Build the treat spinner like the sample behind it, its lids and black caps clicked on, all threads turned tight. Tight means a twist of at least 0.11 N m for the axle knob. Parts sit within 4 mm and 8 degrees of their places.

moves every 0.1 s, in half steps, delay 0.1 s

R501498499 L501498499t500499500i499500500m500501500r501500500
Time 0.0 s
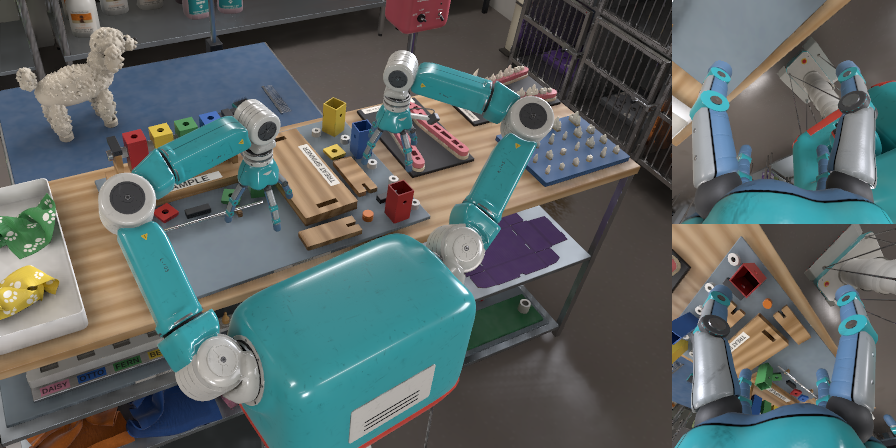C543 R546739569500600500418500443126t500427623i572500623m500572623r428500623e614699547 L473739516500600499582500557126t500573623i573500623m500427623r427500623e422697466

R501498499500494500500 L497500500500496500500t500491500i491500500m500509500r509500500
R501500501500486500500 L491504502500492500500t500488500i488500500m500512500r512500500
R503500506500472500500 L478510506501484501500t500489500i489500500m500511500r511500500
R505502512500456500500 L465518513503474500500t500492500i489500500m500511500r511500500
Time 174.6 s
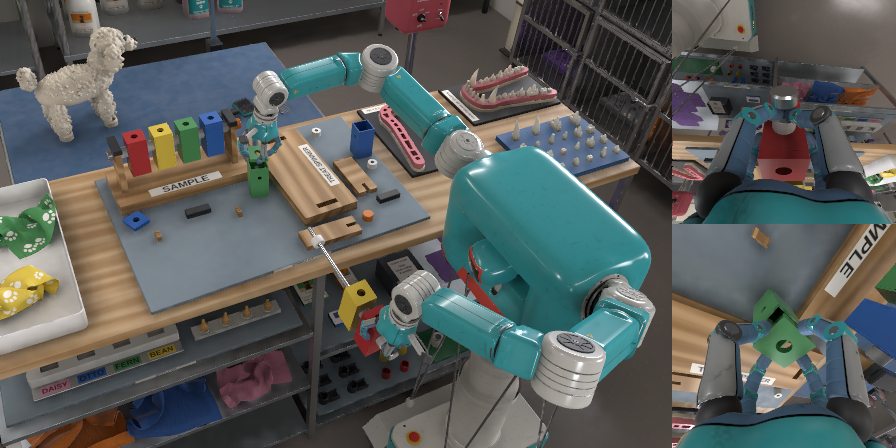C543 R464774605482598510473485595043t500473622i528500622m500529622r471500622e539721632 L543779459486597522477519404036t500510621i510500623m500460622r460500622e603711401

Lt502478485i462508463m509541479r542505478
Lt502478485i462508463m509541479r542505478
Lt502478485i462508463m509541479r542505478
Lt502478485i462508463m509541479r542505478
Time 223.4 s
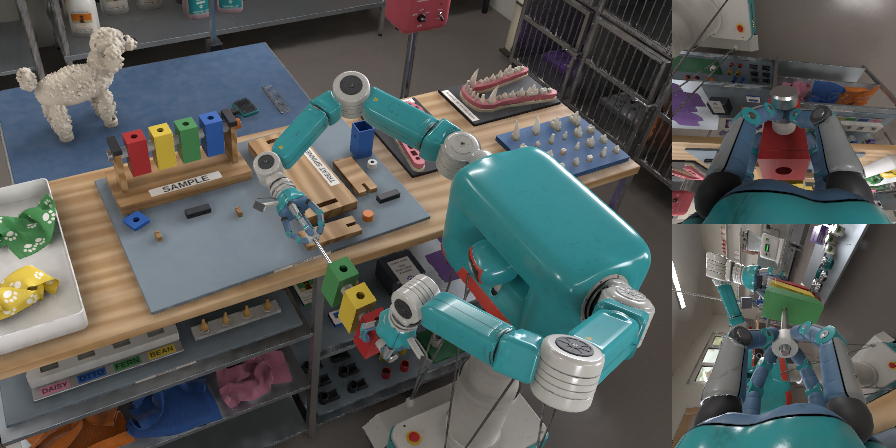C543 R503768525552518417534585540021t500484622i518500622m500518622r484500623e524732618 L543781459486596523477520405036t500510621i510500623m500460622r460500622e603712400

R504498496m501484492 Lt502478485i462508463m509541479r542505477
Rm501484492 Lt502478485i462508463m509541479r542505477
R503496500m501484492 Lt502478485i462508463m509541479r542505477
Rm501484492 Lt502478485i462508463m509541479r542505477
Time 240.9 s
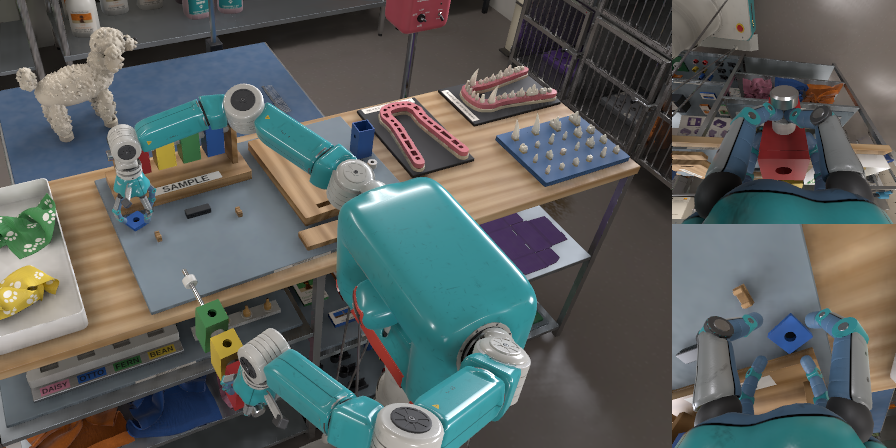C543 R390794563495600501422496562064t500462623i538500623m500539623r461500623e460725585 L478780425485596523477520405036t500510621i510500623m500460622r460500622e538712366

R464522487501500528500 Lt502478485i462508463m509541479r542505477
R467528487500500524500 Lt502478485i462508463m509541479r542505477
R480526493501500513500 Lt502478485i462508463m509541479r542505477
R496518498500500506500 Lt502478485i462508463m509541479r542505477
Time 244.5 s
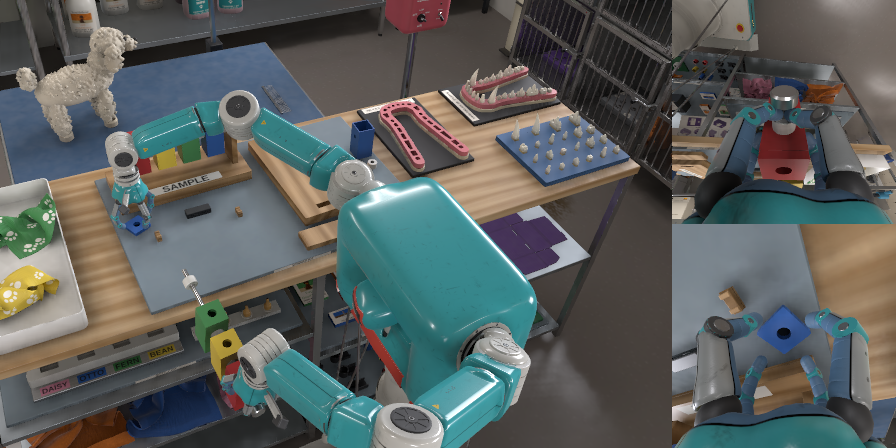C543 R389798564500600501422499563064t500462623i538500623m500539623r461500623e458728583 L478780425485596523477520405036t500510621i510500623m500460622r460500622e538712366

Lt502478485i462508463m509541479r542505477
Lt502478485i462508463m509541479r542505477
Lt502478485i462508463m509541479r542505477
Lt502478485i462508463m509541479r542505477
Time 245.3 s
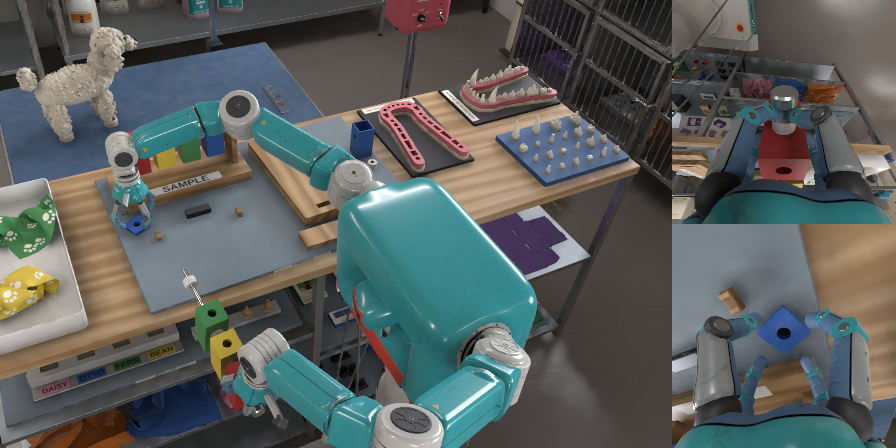C543 R389798564500600501422499563064t500462623i538500623m500539623r461500623e458728583 L478780425485596523477520405036t500510621i510500623m500460622r460500622e538712366

Lt502478485i462508463m509541479r542505477
Lt502478485i462508463m509541479r542505477
Lt502478485i462508463m509541479r542505477
Lt502478485i462508463m509541479r542505477
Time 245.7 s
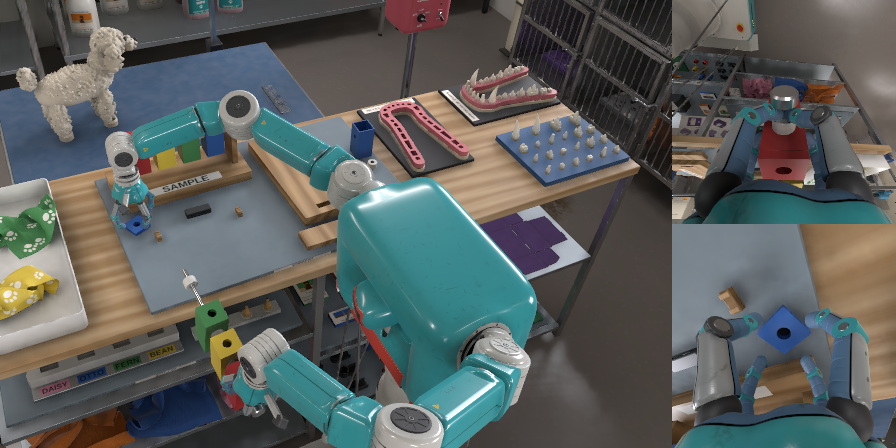C543 R389798564500600501422499563064t500462623i538500623m500539623r461500623e458728583 L478780425485596523477520405036t500510621i510500623m500460622r460500622e538712366

Lt502478485i462508463m509541479r542505477
Lt502478485i462508463m509541479r542505477
Lt502478485i462508463m509541479r542505477
Lt502478485i462508463m509541479r542505477
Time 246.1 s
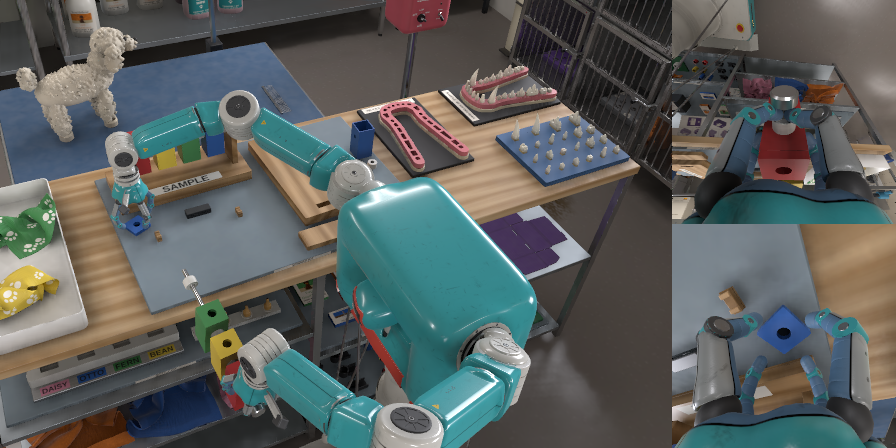C543 R389798564500600501422499563064t500462623i538500623m500539623r461500623e458728583 L478780425485596523477520405036t500510621i510500623m500460622r460500622e538712366

Lt502478485i462508463m509541479r542505477
R503502503 Lt502478485i462508463m509541479r542505477
R503508503499498499500 Lt502478485i462508463m509541479r542505477
R501516501499496499500 Lt502478485i462508463m509541479r542505477
R503522500e493504493 Lt502478485i462508463m509541479r542505477
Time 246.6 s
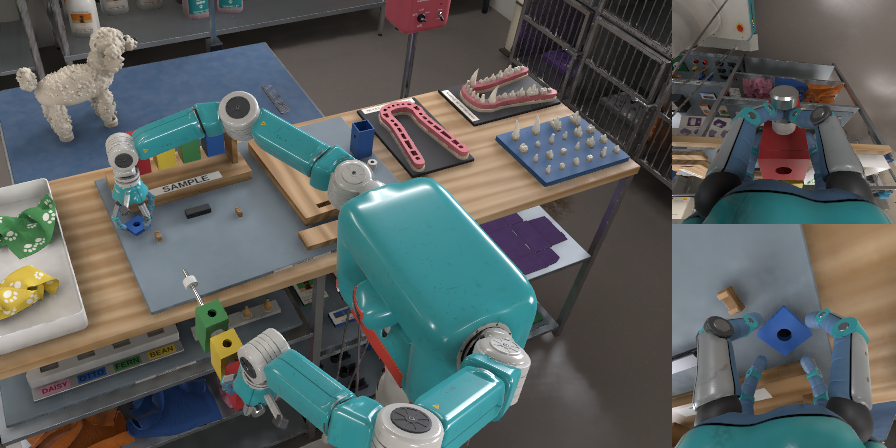C543 R389800564501600500421500562064t500462623i538500623m500539623r461500623e458729583 L478780425485596523477520405036t500510621i510500623m500460622r460500622e538712366

R503518500 Lt502478485i462508463m509541479r542505477
R503510500 Lt502478485i462508463m509541479r542505477
R501504501 Lt502478485i462508463m509541479r542505477
R501500501 Lt502478485i462508463m509541479r542505477
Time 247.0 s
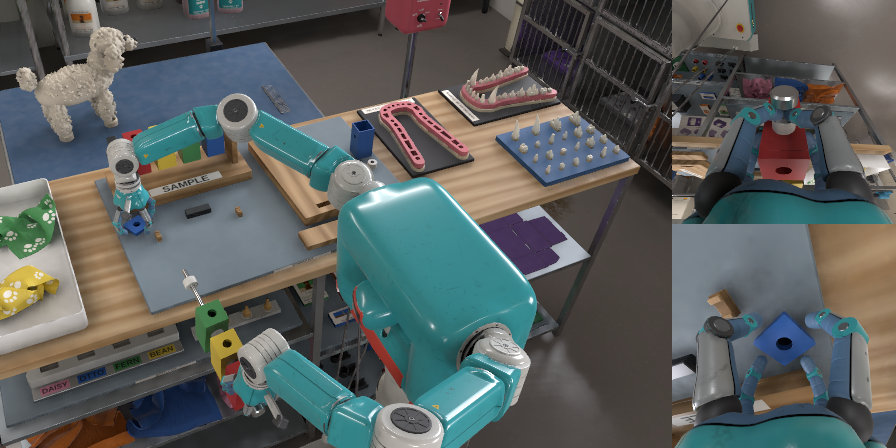C543 R390804564501600500421500561064t500462623i538500623m500539623r461500623e457730582 L478780425485596523477520405036t500510621i510500623m500460622r460500622e538712366

Lt502478485i462508463m509541479r542505477
Lt502478485i462508463m509541479r542505477
Lt502478485i462508463m509541479r542505477
Lt502478485i462508463m509541479r542505477
Lt502478485i462508463m509541479r542505477
Lt502478485i462508463m509541479r542505477
Rt500505500i495500500m500495500r505500500 Lt502478485i462508463m509541479r542505477
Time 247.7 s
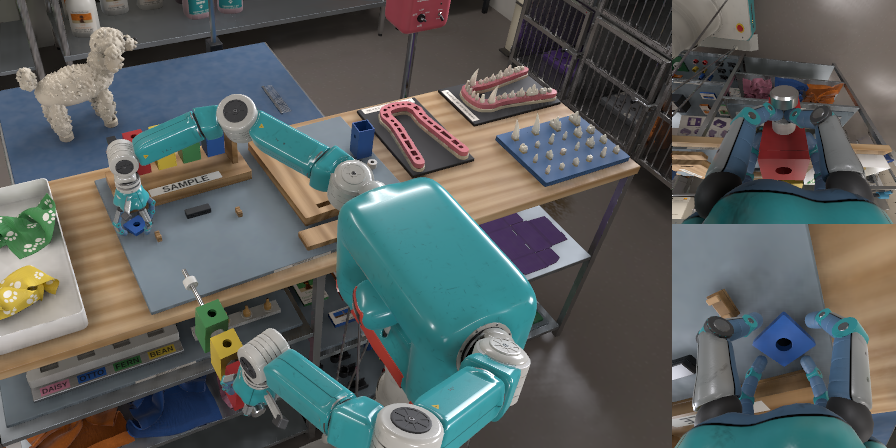C543 R389804564501600500421500561064t500462623i538500623m500539623r461500623e457730582 L478780425485596523477520405036t500510621i510500623m500460622r460500622e538712366

Lt502478485i462508463m509541479r542505477
Rt500505500i495500500r505500500 Lt502478485i462508463m509541479r542505477
Rt500505500i495500500m500495500r505500500 Lt502478485i462508463m509541479r542505477
Rt500505500i495500500m500495500r505500500 Lt502478485i462508463m509541479r542505477
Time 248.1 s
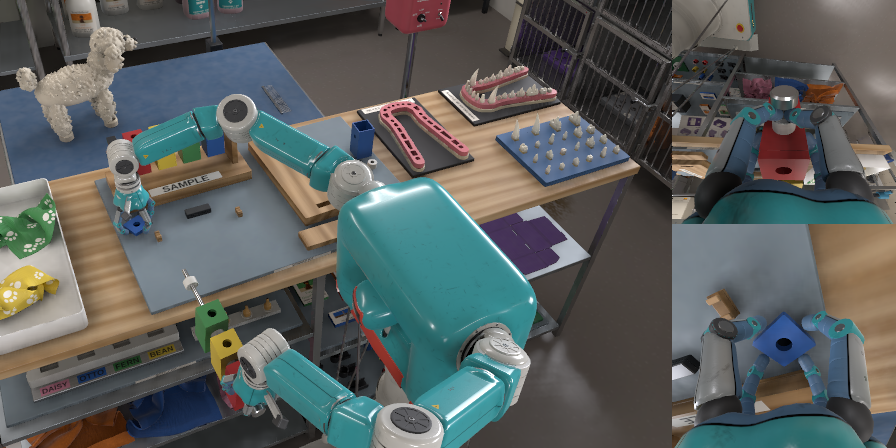C543 R389804564501600500421500561054t500467623i534500623m500534623r466500623e457730582 L478780425485596523477520405036t500510621i510500623m500460622r460500622e538712366

Rt500505500i495500500m500495500r505500500 Lt502478485i462508463m509541479r542505477
Rt500505500i495500500m500495500r505500500 Lt502478485i462508463m509541479r542505477
Rt500502499i498500499m500498499r502500499 Lt502478485i462508463m509541479r542505477
Rt500516494i477500491m500477491r523500491 Lt502478485i462508463m509541479r542505477
Rt500528485i461500477m500461477r539500477 Lt502478485i462508463m509541479r542505477
R503496500t500535478i454500466m500454466r545500467 Lt502478485i462508463m509541479r542505477
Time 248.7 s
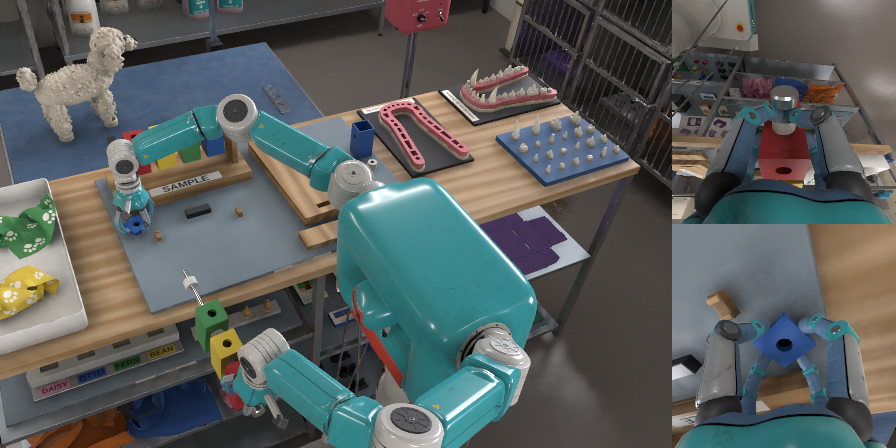C543 R389804564501600500421500561044t500472623i529500623m500529623r471500623e457730582 L478780425485596523477520405036t500510621i510500623m500460622r460500622e538712366

R503490500m500455467 Lt502478485i462508463m509541479r542505477
R503480500t500533479 Lt502478485i462508463m509541479r542505477
R503466500i456500467 Lt502478485i462508463m509541479r542505477
R506454500 Lt502478485i462508463m509541479r542505477
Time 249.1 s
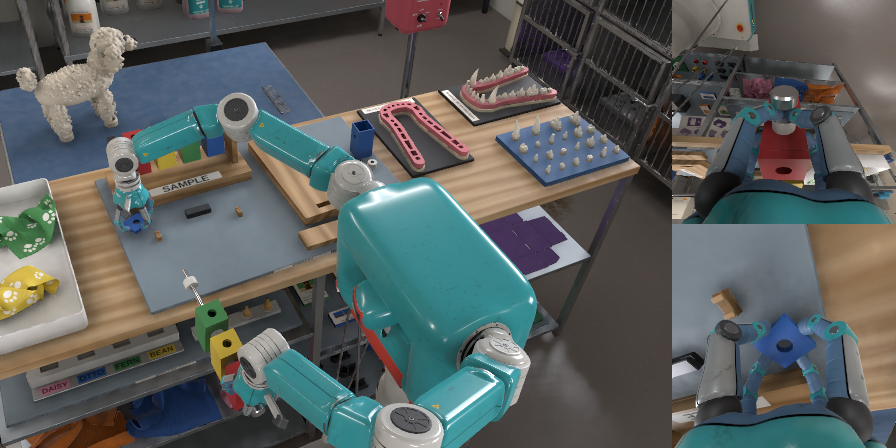C543 R390800564501600500421500561043t500473622i528500622m500529622r472500622e458729583 L478780425486596523477520405036t500510621i510500623m500460622r460500622e538712366

R510446499 Lt502478485i462508463m509541479r542505477
R510448499 Lt502478485i462508463m509541479r542505477
R509460498 Lt502478485i462508463m509541479r542505477
R507472499 Lt502478485i462508463m509541479r542505477
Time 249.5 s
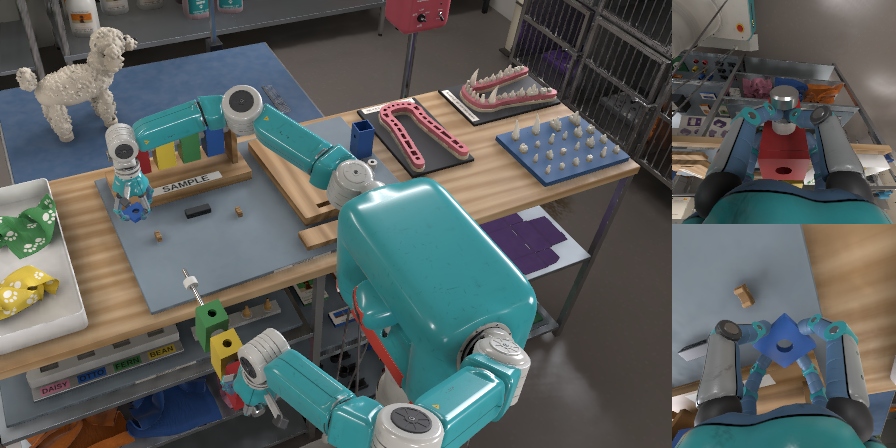C543 R391791563500600500421500561043t500473622i528500622m500529622r472500622e460725584 L478780425485596523477520405036t500510621i510500623m500460622r460500622e538712366

Lt502478485i462508463m509541479r542505477
Lt502478485i462508463m509541479r542505477
Lt502478485i462508463m509541479r542505477
Lt502478485i462508463m509541479r542505477
Lt502478485i462508463m509541479r542505477
Lt502478485i462508463m509541479r542505477
Lt502478485i462508463m509541479r542505477
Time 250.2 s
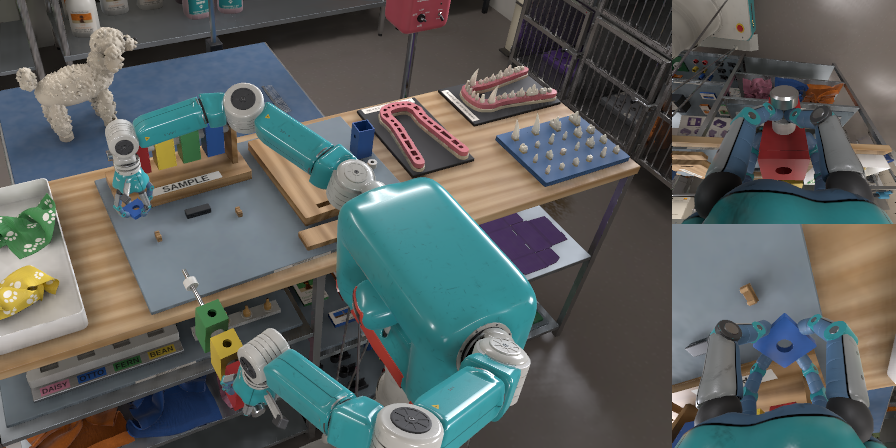C543 R391789563501600500421500561043t500473622i528500622m500529622r472500622e460724585 L478780425485596523477520405036t500510621i510500623m500460622r460500622e538712366

Lt502478485i462508463m509541479r542505477
Lt502478485i462508463m509541479r542505477 B498500500
Lt502478485i462508463m509541479r542505477 B492500500
R504494502 Lt502478485i462508463m509541479r542505477 B484500500
Lt502478485i462508463m509541479r542505477 B477500500
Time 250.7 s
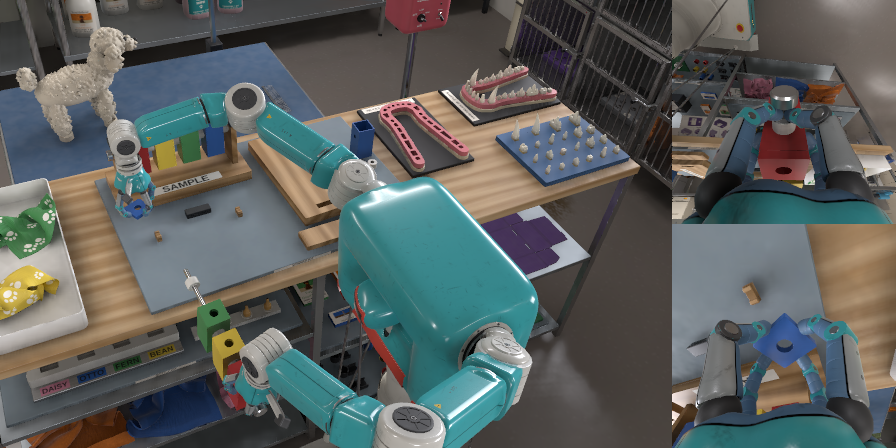C543 R393790564501600500421500561043t500473622i528500622m500529622r472500622e462724585 L479781426486596523477520405036t500510621i510500623m500460622r460500622e540712367

Lt502478485i462508463m509541479r542505477 B470500500
Lt502478485i462508463m509541479r542505477 B462500500
L504492502t502478485i462508463m509541479r542505477 B455500500
Lt502478485i462508463m509541479r542505477 B449500500
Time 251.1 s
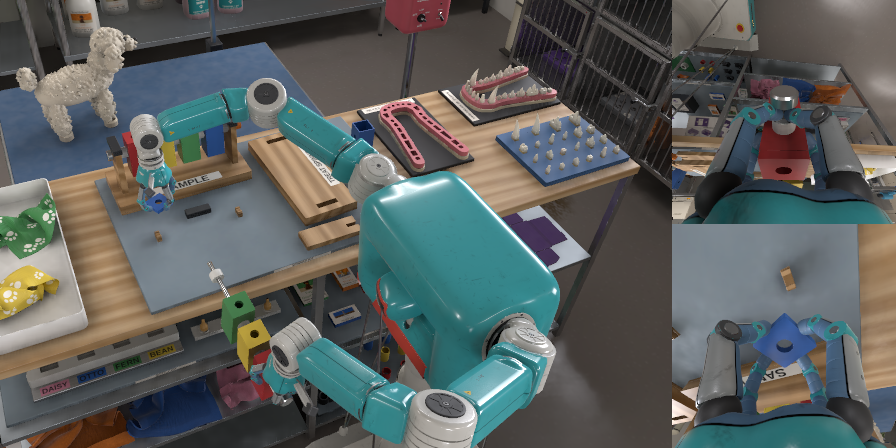C543 R409789572501600500421500561043t500473622i528500622m500529622r472500622e478724594 L495781434486596523477520405036t500510621i510500623m500460622r460500622e556712375

Lt502478485i462508463m509541479r542505477 B444500500
Lt502478485i462508463m509541479r542505477 B439500500
Lt502478485i462508463m509541479r542505477 B436500500
Lt502478485i462508463m509541479r542505477 B433500500
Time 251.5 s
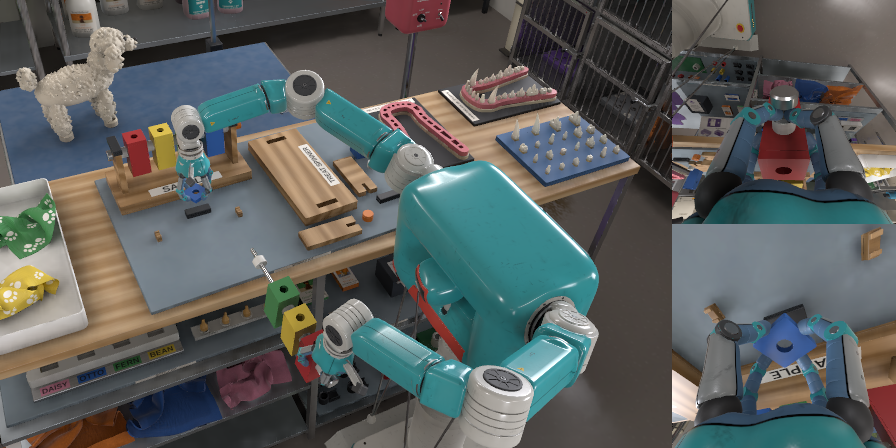C543 R433789584501600500421500561043t500473622i528500622m500529622r472500622e501724606 L519780446485596523477520405036t500510621i510500623m500460622r460500622e579712387

Lt502478485i462508463m509541479r542505477 B431500500
Lt502478485i462508463m509541479r542505477 B430500500
Lt502478485i462508463m509541479r542505477 B429500500
Lt502478485i462508463m509541479r542505477 B430500500
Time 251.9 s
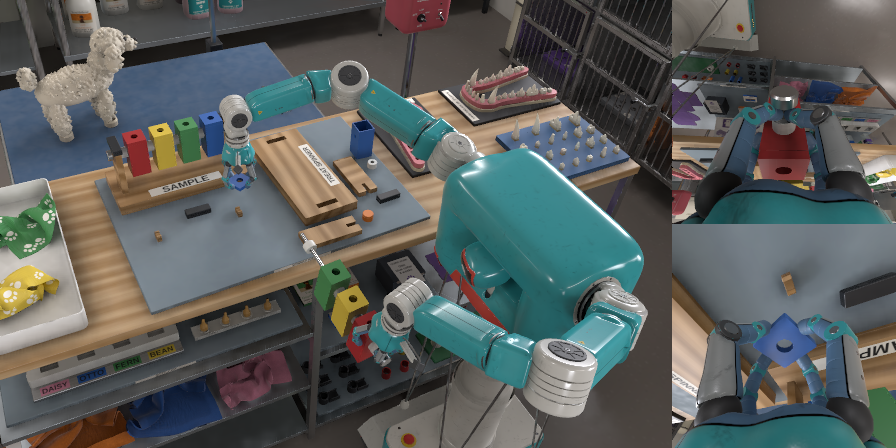C543 R460789598500600500421500561043t500473622i528500622m500529622r472500622e529724620 L546780460485596523477520405036t500510621i510500623m500460622r460500622e607712401

Lt502478485i462508463m509541479r542505477 B432500500
Lt502478485i462508463m509541479r542505477 B434500501
Lt502478485i462508463m509541479r542505477 B438500501
Lt502478485i462508463m509541479r542505477 B442500501
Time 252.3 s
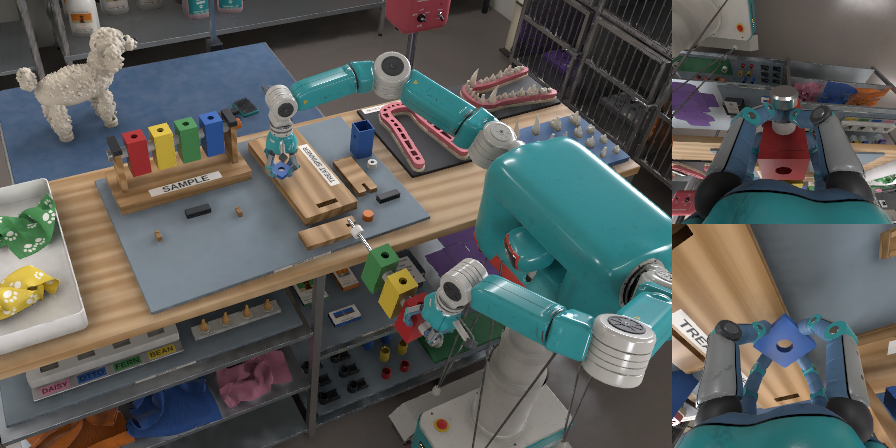C543 R483789610500600500421500561043t500473622i528500622m500529622r472500622e548724630 L569780472485596523477520405036t500510621i510500623m500460622r460500622e626712411

Lt502478485i462508463m509541479r542505477 B447500501
Lt502478485i462508463m509541479r542505477 B453500501
Lt502478485i462508463m509541479r542505477 B460500501
Lt502478485i462508463m509541479r542505477 B466500501
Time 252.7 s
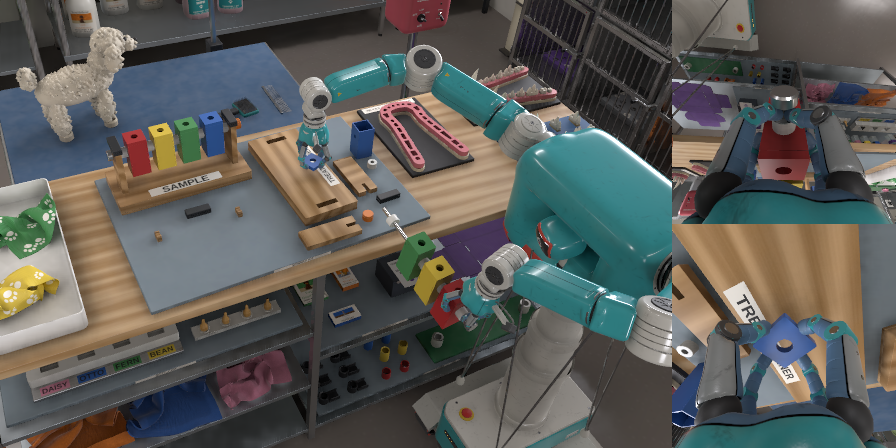C543 R504789621500600500421500561043t500473622i528500622m500529622r472500622e573724642 L591780483485596523477520405036t500510621i510500623m500460622r460500622e651712424

Lt502478485i462508463m509541479r542505477 B473500501
Lt502478485i462508463m509541479r542505477 B481500501
Lt502478485i462508463m509541479r542505477 B489500501
Lt502478485i462508463m509541479r542505477
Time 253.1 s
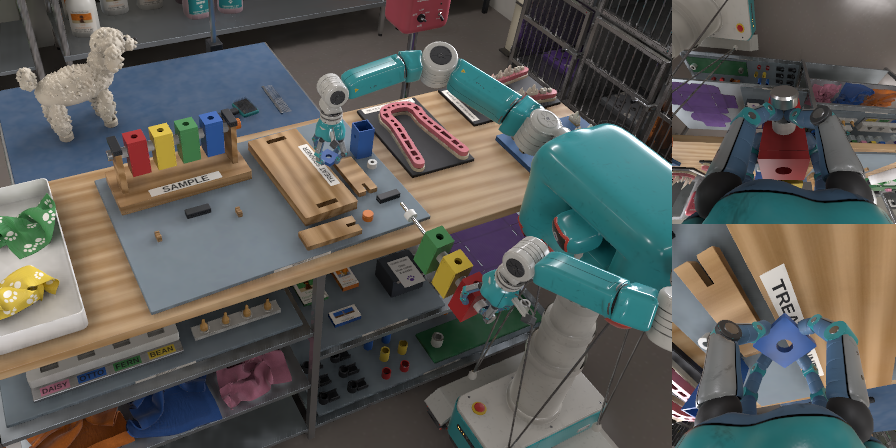C543 R512789625500600500421500561043t500473622i528500622m500529622r472500622e581724646 L599780487485596523477519405036t500510621i510500623m500460622r460500622e659712428

Lt502478485i462508463m509541479r542505477
Lt502478485i462508463m509541479r542505477
Lt502478485i462508463m509541479r542505477
Lt502478485i462508463m509541479r542505477
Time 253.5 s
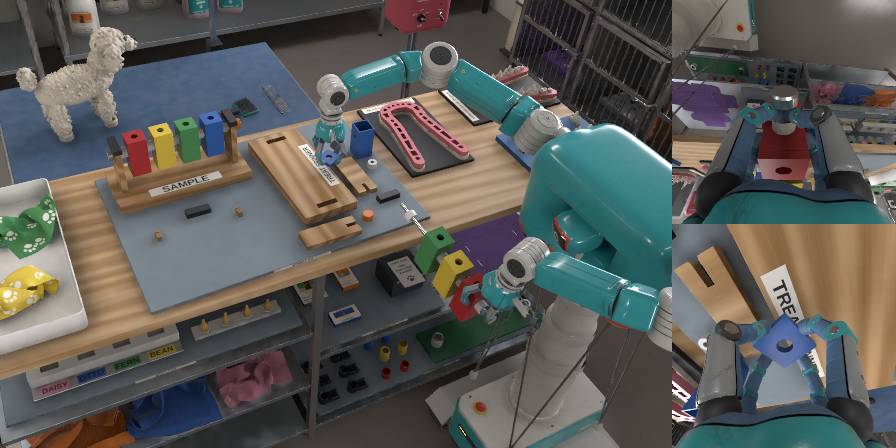C543 R512789624500600500421500561043t500473622i528500622m500529622r472500622e581724646 L599780487485596523478520405036t500510621i510500623m500460622r460500622e659712428

Lt502478485i462508463m509541479r542505477
Rt500532480i456501467r544501468 Lt502478485i462508463m509541479r542505477
Ri456501467r544501468 Lt502478485i462508463m509541479r542505477
Ri456501467r544501468 Lt502478485i462508463m509541479r542505477
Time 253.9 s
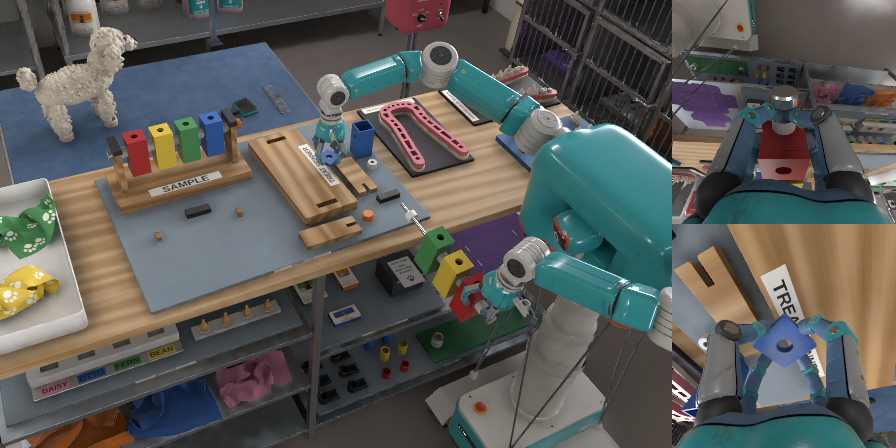C543 R512789624501600500421500561043t500473622i528500622m500529622r472500622e581724646 L599780486485596523478520405036t500510621i510500623m500460622r460500622e659712428

Ri456501467r544501468 Lt502478485i462508463m509541479r542505477
Ri456501467r544501468 L501498501500500500500t502478485i462508463m509541479r542505477
Ri456501467r544501468 Lt502478485i462508463m509541479r542505477
Ri456501467r544501468 Lt502478485i462508463m509541479r542505477
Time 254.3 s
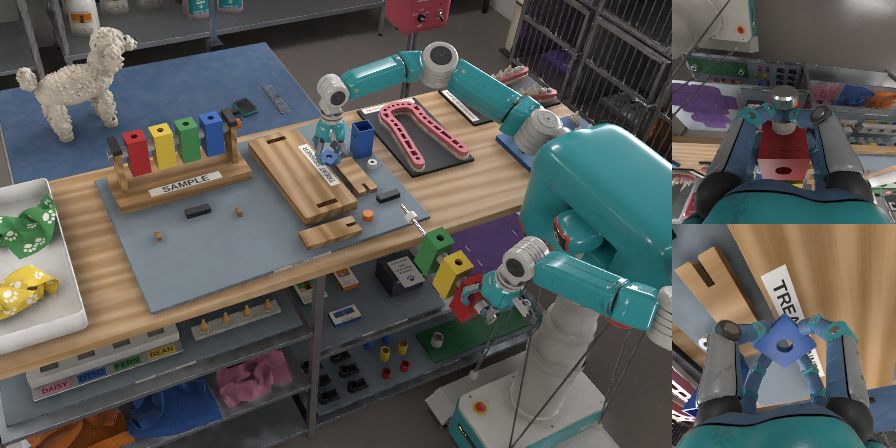C543 R512789624501600500421500561043t500473622i528500622m500529622r472500622e581724646 L599781487487597522478518404036t500510621i510500623m500460622r460500622e658712428

R504494502i456501467r544501468 L503492500t502478485i462508463m509541479r542505477
R508482509499504501500i456501467r544501468 L503490500506500503500t502478485i462508463m509541479r542505477
R515466519496508501500i456501467r544501468 L501490501507500505500t502478485i462508463m509541479r542505477
R528436537493516501500i456501467r544501468 Lt502478485i462508463m509541479r542505477
